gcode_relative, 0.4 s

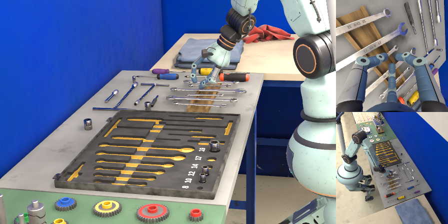R 348 -284 861, 54 3 -84, 47 -84 27, 20, tips 0 -18 147, 16 9 146, -16 9 146. Base. Camera 20 1507 1423, 23 -91 -34, -97 -23 -5

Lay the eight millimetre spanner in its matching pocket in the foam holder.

G91 G1 X-0.1 Y-0.1 Z-18.8 A0.0 B0.0 C0.0 S20.6
